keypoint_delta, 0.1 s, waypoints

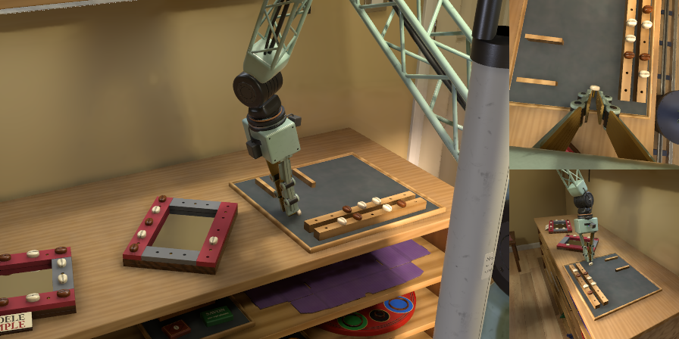R 92 854 1593, 23 96 13, 48 0 -88, 13. Camera 1681, 0 43 90, 100 -1 0

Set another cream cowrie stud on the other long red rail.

R530482513461506500480506468
